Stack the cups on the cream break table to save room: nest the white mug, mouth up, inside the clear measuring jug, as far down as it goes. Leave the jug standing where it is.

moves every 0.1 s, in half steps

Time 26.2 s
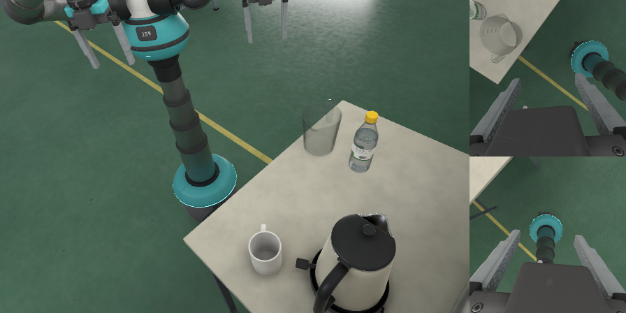C548 R414594416499600500400499503080e361561445 L509607448500600500400500502080e528573507

L500500500500500500480
L498510493497500500500e501506501
L497526480492500500500e503512503
L491548463484500499500e503512506
L489568448480498500500e504516510
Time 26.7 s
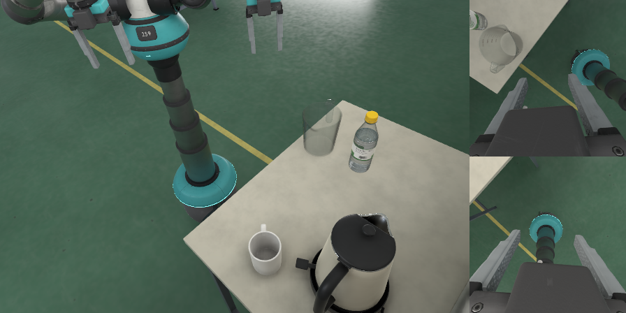C548 R414593416499600500400499503080e361561445 L508614443500600492400501502060e528575508

L486580437477498500500e504520501
L485586429477498500500
L485586424477500500500
L486582422475500500500
L485580421475498500500
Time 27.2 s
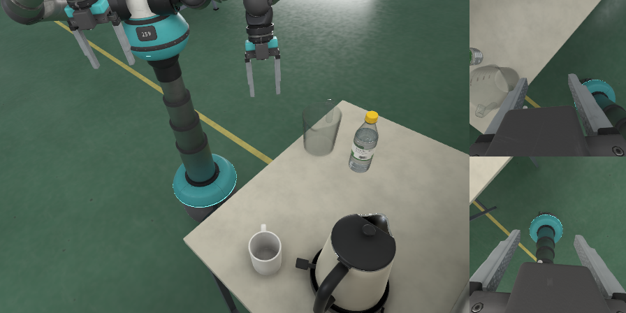C548 R414594416499600500400499503080e361561445 L504637424500596472400501501060e529585504

L485576418475498500500
L485574412475498500500
L488572410476498499500
L488566410477498500500
L488562407477498500500
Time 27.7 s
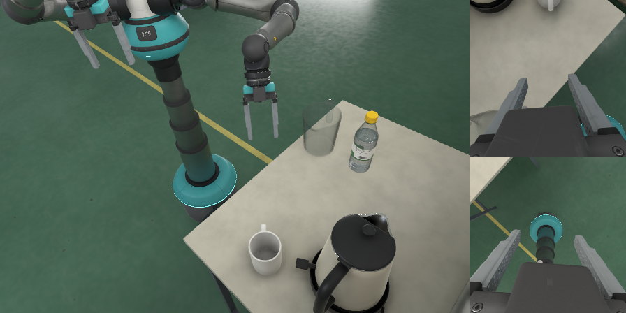C548 R414594416499600500400499503080e361561445 L500656400500588452400500500060e525608493

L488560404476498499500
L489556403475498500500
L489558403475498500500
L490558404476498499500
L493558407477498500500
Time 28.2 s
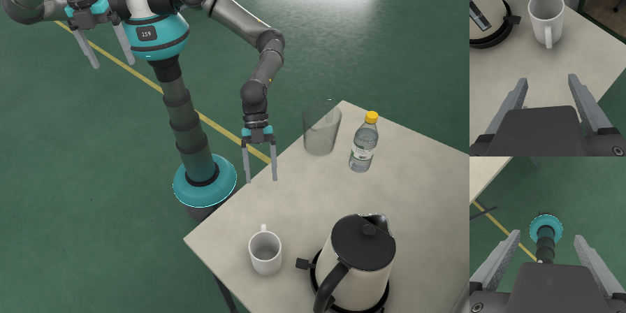C548 R414594416499600500400499503080e361561445 L496672374500575434400500500060e513626481

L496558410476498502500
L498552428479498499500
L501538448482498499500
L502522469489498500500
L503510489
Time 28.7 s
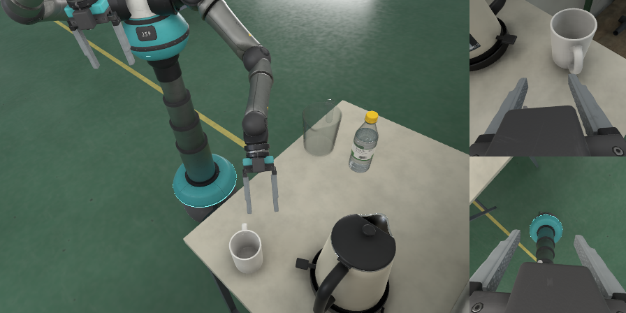C548 R414594416499600500400499503080e361561445 L495682359501565424400500499060e501634472

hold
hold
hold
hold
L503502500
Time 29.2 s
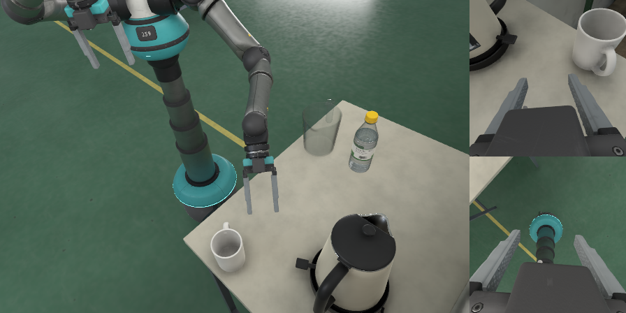C548 R414594416499600500400499503080e361561445 L495682359501565424400500499060e500634472

hold
hold
L497500500500500500478
L484500502499498499500
L469502506500496500500
